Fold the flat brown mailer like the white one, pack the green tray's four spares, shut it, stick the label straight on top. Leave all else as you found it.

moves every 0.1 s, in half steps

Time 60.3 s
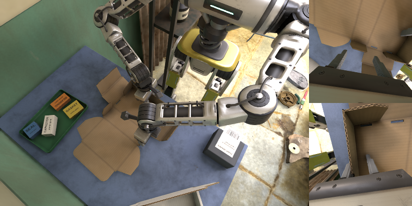C564 R503698349519598492451503413034e454634413 L500681302500600500555500584078e570603301

L471556490500518498500
L481572492500510500500
L491568495500504500500
L498548500500502500500
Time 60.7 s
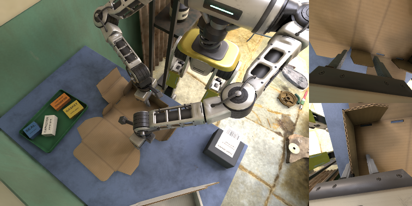C564 R503698349519598492451503413034e454634413 L497693301500600500560500580078e563612309

L507524509
L512506518
R496528498 L514490518e517482478
L512482516e515476480
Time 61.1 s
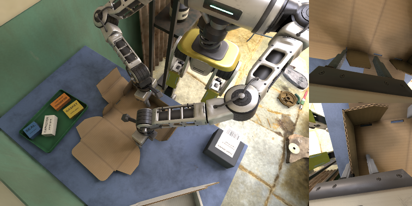C564 R503698349520598492451503413034e454634413 L499693304499600498561502580079e566612307

R494528497 L516480520
R495528495 L517480524
L519480529
L520480531
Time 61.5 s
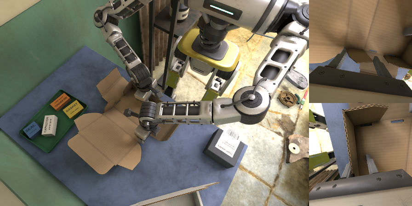C564 R503698349520598492451503413034e454634413 L501688306498600497560503580079e569607303

L522482533
L524486535
L527492538
L529498540
